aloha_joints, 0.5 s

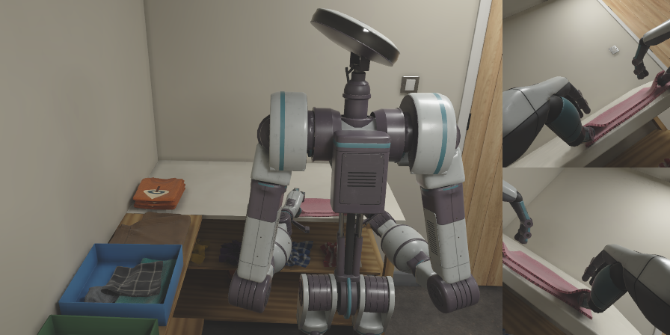R joints -5 14 -13 108 -28 0 38, 590 -116 845, 78 22 -59, 57 16 81, 30, tips 21 33 153, 30 83 154, 6 83 154. L joints -8 10 -11 109 -76 1 83, 571 109 843, 78 -20 -59, -57 15 -81, 33, tips 21 -30 153, 30 -83 154, 6 -84 155. Torso joints 561. Base. Camera -1224 227 1815, 91 5 -41, 5 -100 0
[-0.147, 0.175, -0.185, 1.909, -1.335, 0.024, 1.442, 0.28, 0.021, -0.030, 0.153, 0.030, -0.083, 0.154, 0.006, -0.084, 0.155, -0.094, 0.242, -0.220, 1.882, -0.490, -0.006, 0.661, 0.25, 0.021, 0.033, 0.153, 0.030, 0.083, 0.154, 0.006, 0.083, 0.154, 0.561, 0.000, 0.000, 0.000]

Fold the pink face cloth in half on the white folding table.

[-0.179, 0.251, -0.235, 1.955, -1.310, -0.053, 1.463, 0.26, 0.021, -0.032, 0.153, 0.030, -0.083, 0.155, 0.006, -0.084, 0.155, -0.155, 0.254, -0.217, 1.939, -0.487, -0.022, 0.654, 0.25, 0.021, 0.033, 0.153, 0.030, 0.083, 0.154, 0.006, 0.084, 0.154, 0.561, 0.000, 0.000, 0.000]
